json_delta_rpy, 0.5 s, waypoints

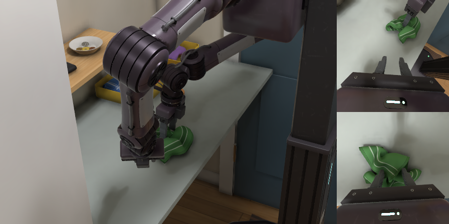R 340 26 44, 14 0 -99, -1 -100 0, 50. L 283 256 120, 30 -54 -79, -87 -50 0, 36. Base. Camera -323 1167 995, 42 -72 -55, -88 -48 -3

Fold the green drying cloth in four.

{"right": {"position": {"x": -10.1, "y": -13.9, "z": 55.1}, "rotation": {"roll": 0.1, "pitch": -0.7, "yaw": 5.9}}, "left": {"position": {"x": 0.1, "y": 0.1, "z": -0.1}}}
